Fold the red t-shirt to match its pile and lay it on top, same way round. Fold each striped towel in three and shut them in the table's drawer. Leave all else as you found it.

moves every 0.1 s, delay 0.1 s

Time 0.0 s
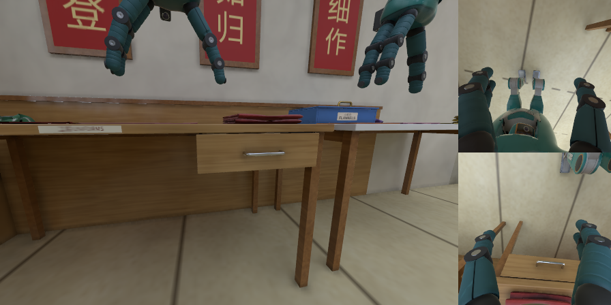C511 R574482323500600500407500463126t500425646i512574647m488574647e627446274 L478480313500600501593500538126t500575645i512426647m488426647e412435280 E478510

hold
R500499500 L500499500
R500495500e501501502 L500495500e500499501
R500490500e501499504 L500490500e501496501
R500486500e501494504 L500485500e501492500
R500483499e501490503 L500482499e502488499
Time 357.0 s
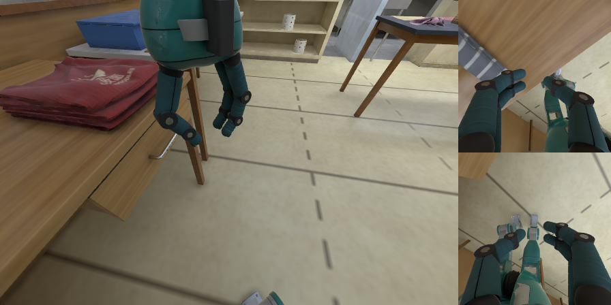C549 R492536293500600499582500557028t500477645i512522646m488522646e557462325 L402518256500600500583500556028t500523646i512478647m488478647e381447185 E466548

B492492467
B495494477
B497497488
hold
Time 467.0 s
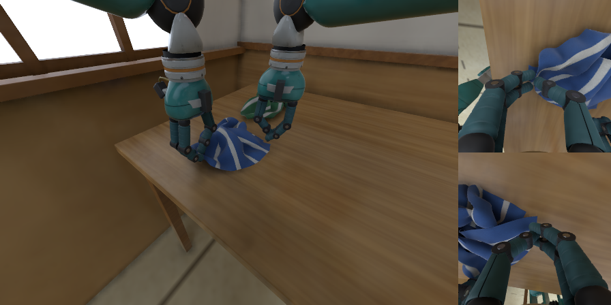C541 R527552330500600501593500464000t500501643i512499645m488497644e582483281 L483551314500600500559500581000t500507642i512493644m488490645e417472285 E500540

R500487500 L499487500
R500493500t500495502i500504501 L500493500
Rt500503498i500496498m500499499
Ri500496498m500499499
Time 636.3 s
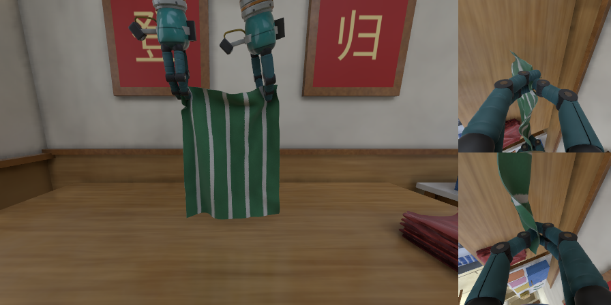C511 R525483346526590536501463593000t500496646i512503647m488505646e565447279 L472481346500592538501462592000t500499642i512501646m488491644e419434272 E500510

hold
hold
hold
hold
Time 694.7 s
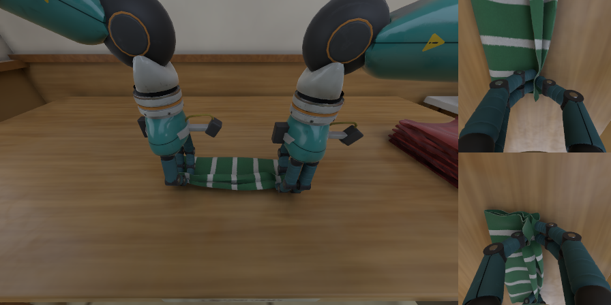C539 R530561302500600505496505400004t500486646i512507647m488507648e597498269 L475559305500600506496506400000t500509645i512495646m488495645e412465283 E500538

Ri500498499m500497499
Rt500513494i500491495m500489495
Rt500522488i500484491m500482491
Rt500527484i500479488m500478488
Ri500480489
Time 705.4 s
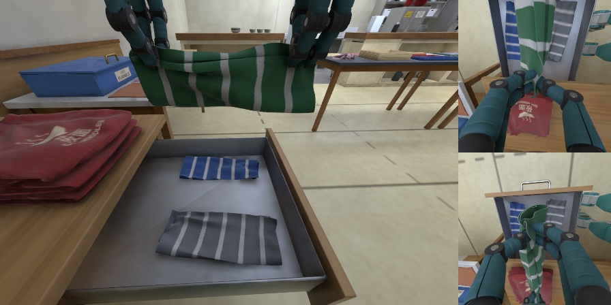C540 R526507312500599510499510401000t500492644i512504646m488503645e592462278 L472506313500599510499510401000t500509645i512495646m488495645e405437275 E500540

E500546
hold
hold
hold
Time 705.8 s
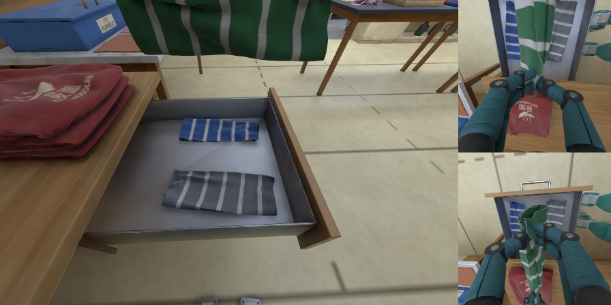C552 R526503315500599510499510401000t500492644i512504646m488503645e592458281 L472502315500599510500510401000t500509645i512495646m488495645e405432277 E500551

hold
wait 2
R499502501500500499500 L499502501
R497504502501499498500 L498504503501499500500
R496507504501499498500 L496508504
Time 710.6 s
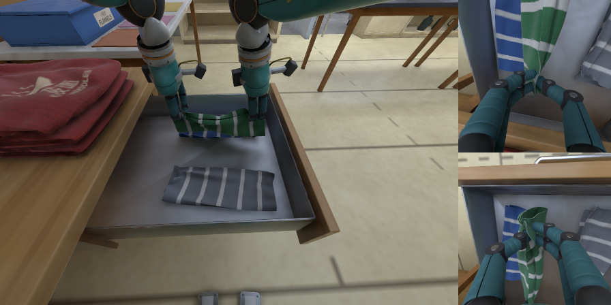C553 R519567335516598516509514401000t500492644i512504646m488503645e567488284 L466566336499599515509515401000t500509645i512495646m488495645e416471286 E500552

hold
R500502499 L500503500
R500505499501501500500 L500505500
R500507499 L500507499
R500508499 L500508499
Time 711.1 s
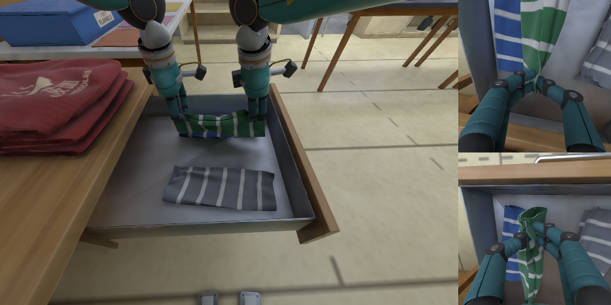C553 R519568335516597516509515401000t500492644i512504646m488503645e567488283 L466567336499599515509515401000t500509645i512495646m488495645e417472286 E500552

R501509498 L500509499
R501510497 L500510498
R500510497501500500500 L500510497
R500510496 L500510496
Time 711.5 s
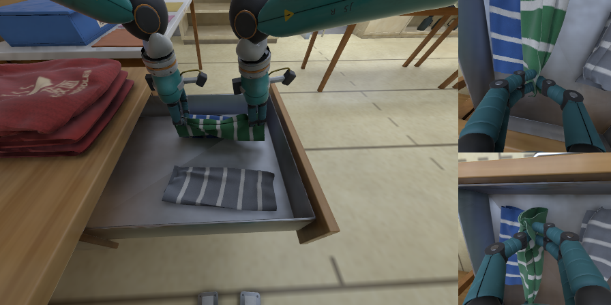C553 R520572334516597516508515401000t500492644i512504646m488503645e567490283 L466571335499599515509515401000t500509645i512495646m488495645e417474286 E500552

R500510495501500500500 L500510496501500500500
R500511494501500500500 L500511495
R500511492501500500500 L501512492502500500500
R500511490502500500500 L501511491
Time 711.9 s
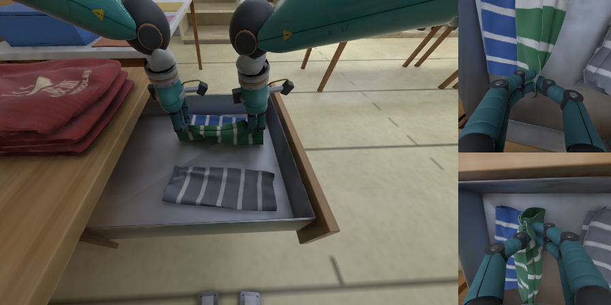C553 R520576332516597518508517402000t500492644i512504646m488503645e567493282 L466576333499599516508516402000t500509645i512495646m488495645e418477285 E500552

R501510490 L500510490502500501500
R501510490501500500500 L500510490
R501510490501500500500 L501510489501500500500
R501510489501500500500 L500510490501500500500
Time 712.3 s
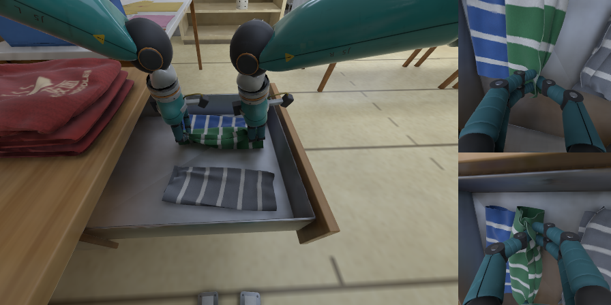C553 R520581328516597520508519402000t500492644i512504646m488503645e568495280 L466580329498598518508518402000t500509645i512495646m488495645e417479285 E500552

R501509490 L500509490501500500500
R501509490501500501500 L500509490
R500508491 L500508491501500500500
R500508491501500500500 L500508491
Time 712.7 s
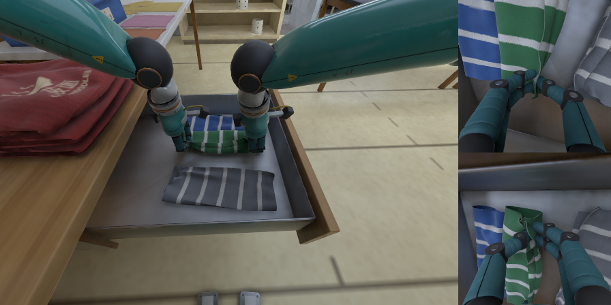C553 R520585323516596521508520402000t500492644i512504646m488503645e570498279 L466584325498598519508520402000t500509645i512495646m488495645e416481284 E500552

R500508492 L500507492
R501508493 L501507492
R500506494 L501506493
R500505494 L501506494
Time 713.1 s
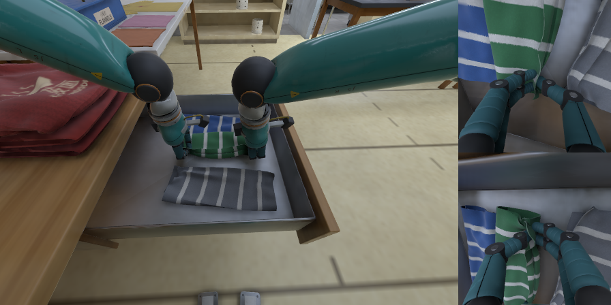C553 R520588320516596522508521403000t500492644i512504646m488503645e571500277 L467587321498598520508520402000t500509645i512495646m488495645e416483283 E500552

R500504495 L500505496
R501504496 L500504496
R501503498
hold
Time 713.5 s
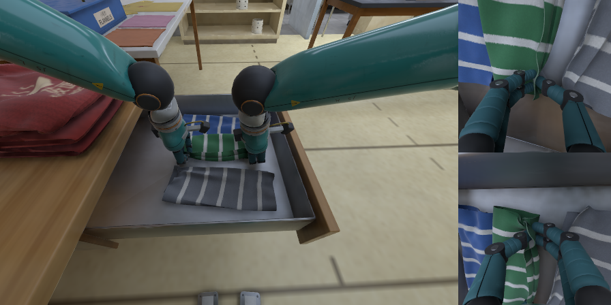C553 R520590318516596522508521403000t500492644i512504646m488503645e571501277 L467590319498598520508520402000t500509645i512495646m488495645e416484283 E500552

hold
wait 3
R500500500499500500500t500519489i500484491m500485492 L500501500499500500500t500477486i500518490m500515492e503497502
R500500499497500500500t500506496i500498497m500499497 L500501500498500500500t500490494i500505496m500504497
R500500499496500500500t500489501i500514500m500515501 L500500500496500500500t500505499i500491499m500491500
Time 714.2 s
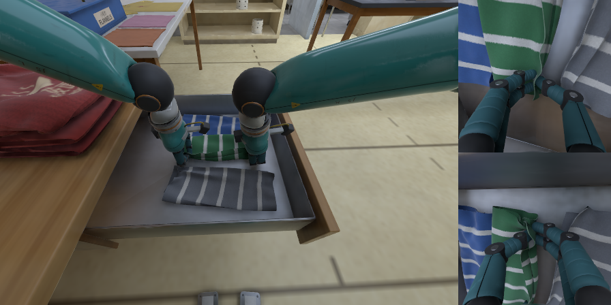C553 R520590317516596522508520402000t500492644i512504646m488503645e571501277 L467590319498598520508520402000t500509645i512495646m488495645e416484283 E500552

R499500499495500499500t500483502i500519501m500521501 L500500499495500500500t500511500i500486500m500486501
R499500499494500499500t500481503i500520501m500522502 L500500500495500500500t500513501i500485501m500485502
R500499498494500499500t500489501i500512501m500512501 L500499500495500499500t500509501i500490501m500491501
R500499498494500500500t500497500i500504500m500504500 L500499499494500499500t500503501i500496501m500497501
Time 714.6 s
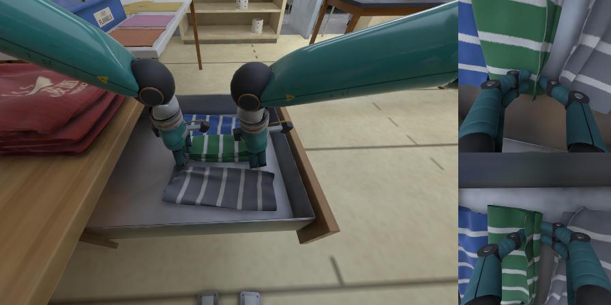C553 R520590317517598514508513401025t500478645i512520646m488520646e569501277 L467590318498599513508513401016t500517645i512484646m488484646e417484284 E500552

R500500498495500500500 L500500499495500500500
R500500498496500500500 L501500500496500500500i500501500
R500500499497500499500 L500500500496500499500i500501500
R500500500498500500500
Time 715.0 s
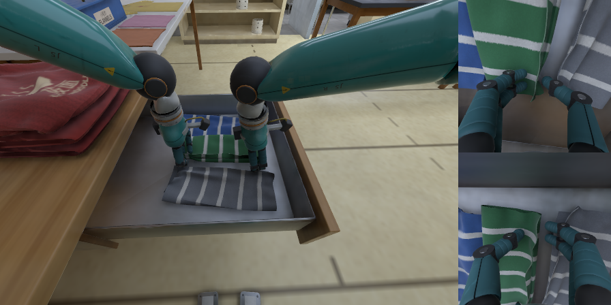C553 R520590315517598507508506401032t500475645i512524647m488524646e568501277 L467590318499600506509506401023t500520646i512480647m488481647e418484284 E500552

R500500500499500500500
R500500500
hold
hold
hold
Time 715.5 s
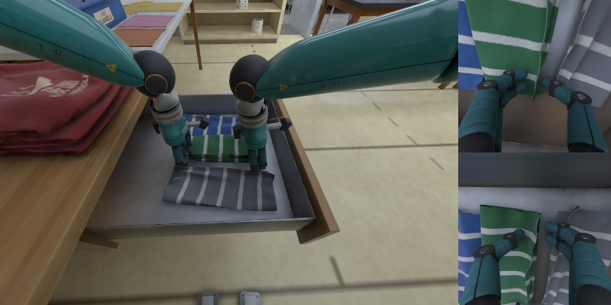C553 R520590315517598505508504400032t500475645i512524647m488524646e567501277 L467590318500600504509504400023t500520646i512481647m488481647e418485284 E500552

hold
R500500499
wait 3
R500500500499500500500 L500499500499500500500
R500499500497500500500 L500499500498500500500
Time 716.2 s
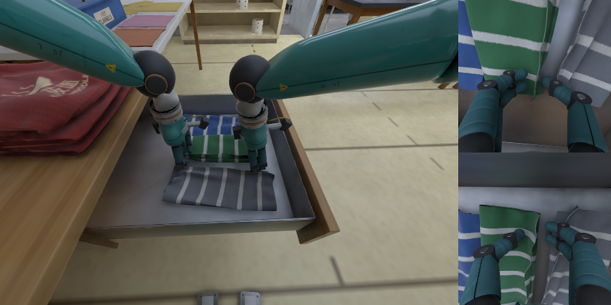C553 R520590315517598505508503400032t500475645i512524647m488524646e567501277 L467590318500600503509503400023t500520646i512481647m488481647e418485284 E500552

R499499500496500499500 L500499501496500500500
R499499501496500499500 L501500500495500500500
R500499501495500500500 L500499500495500500500
R501498501495500500500 L500499500495500499500
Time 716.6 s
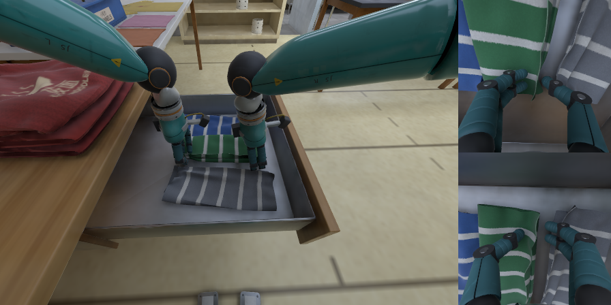C553 R520590315518598499508498400032t500475645i512524647m488524646e565501278 L467589318500600498509498400022t500520646i512481647m488481647e419485284 E500552

R500498500494500499500 L500499501494500499500
R499499500494500499500 L500499501494500500500
R499499501493500499500 L500498501493500500500
R500498501493500499500 L500498500493500499500
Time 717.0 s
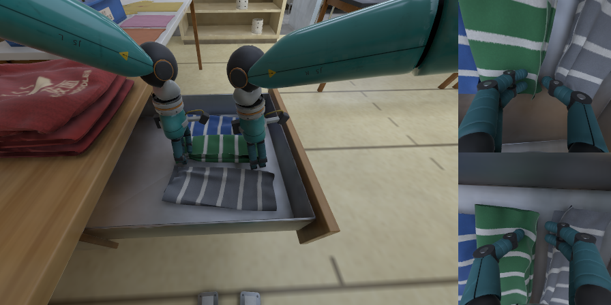C553 R520589315518598490508489401032t500475645i512524647m488524646e562501278 L467589318500599489509489401022t500520646i512481647m488481647e421487284 E500552

R500498500493499499500 L501498500493500499500
R500498500493499499500 L500498500493500499500
R500498499492500499500 L500498499492500499500
R500497497492500499500 L500499496492500500500
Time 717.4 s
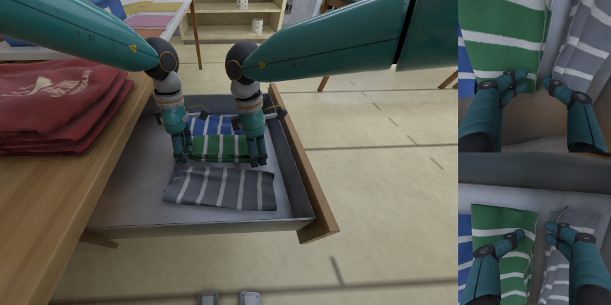C553 R520588315519596480509478403032t500475645i512524647m488524646e556500279 L467588318502598478509478403022t500520646i512481647m488481647e424489283 E500552

R500498492493500499500 L501498493493500500500
R501498488494500499500 L501498489493500499500
R502499485496500500500 L500499486
R501499484498500500500 L500499484498500500500
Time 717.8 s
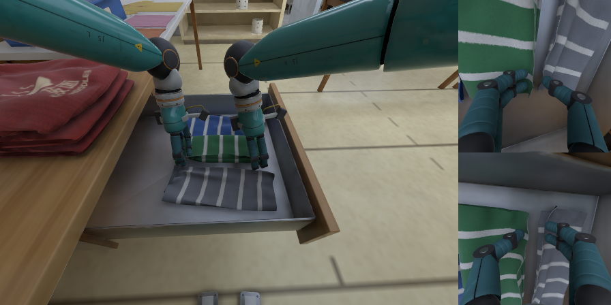C553 R520587311520593470508468406032t500475645i512524647m488524646e552500278 L467587314503595468508468406022t500520646i512481647m488481647e427491283 E500552

R501496488501500500500 L500496488501500501500
R501492494504500500500 L500492494504500500500
R501489497505500500500 L500488497505500500500
R500487498504500501500 L500486498504500500500
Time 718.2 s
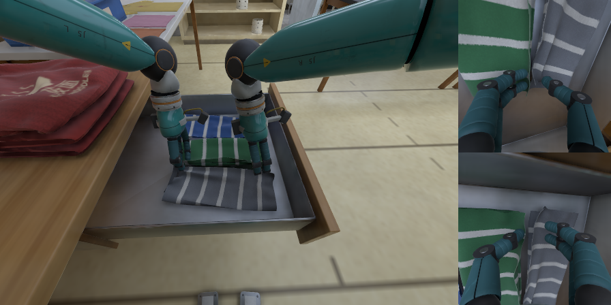C553 R520585306520594473508471405032t500475645i512524647m488524646e560500278 L467585310502596471508471405022t500520646i512481647m488481647e422488283 E500552

R500486499503500501500 L500486498504500501500
R501487499503501500500 L500487499503500500500
R500493499 L500493499501500500500
R500498500500500500500
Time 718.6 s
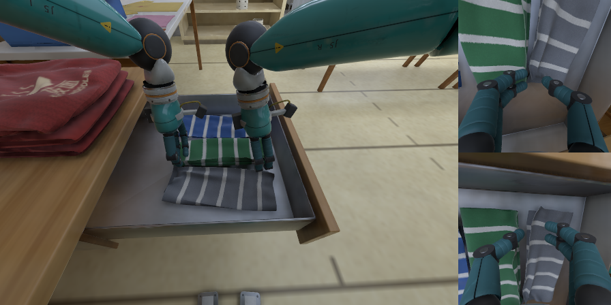C553 R520580306520596478508476403032t500475645i512524647m488524646e565497280 L467579309502597476509476403022t500520646i512481647m488481647e417483284 E500552

L500500500500500500500
hold
Rt500504500i500496500m500496500 L500499501
R499499501t500508500i500493500m500493500 L500495500501500500500
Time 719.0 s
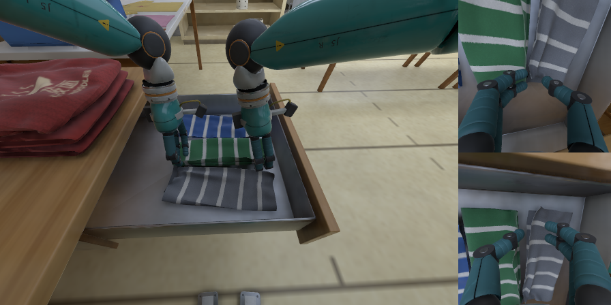C553 R520579306519596478508476403032t500475645i512524647m488524646e566497280 L467579309502597476509476403022t500520646i512481647m488481647e416482284 E500552

R497499503501500501500t500507498i500495499m500495499 L500490499503500500500
R496499505502501502500t500502500i500498500m500498500 L499486499504500501500
R496499506t500504500i500495500m500496500 L499485498504500501500
R496498507501501502500t500502501i500496501 L500482498504500500500e492482501
